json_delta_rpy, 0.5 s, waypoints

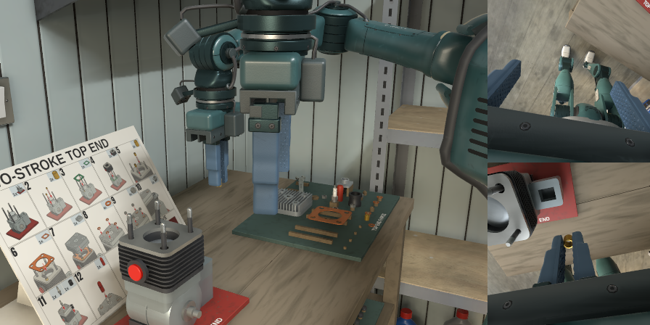R 487 -159 241, -2 0 -100, -31 -95 1, 11. L 357 179 359, 0 0 -100, 0 -100 0, 110. Base. Camera 307 642 516, 16 -94 -29, -99 -17 0

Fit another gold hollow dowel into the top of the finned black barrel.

{"right": {"position": {"x": 45.7, "y": 119.3, "z": 30.0}, "rotation": {"roll": 0.7, "pitch": -0.3, "yaw": 1.7}, "grip": 0.07}, "left": {"position": {"x": 0.6, "y": 0.3, "z": 0.3}, "rotation": {"roll": 0.1, "pitch": -0.1, "yaw": 0.0}}, "base": {"forward": -0.1, "left": -0.1, "turn_left": 0.0}}
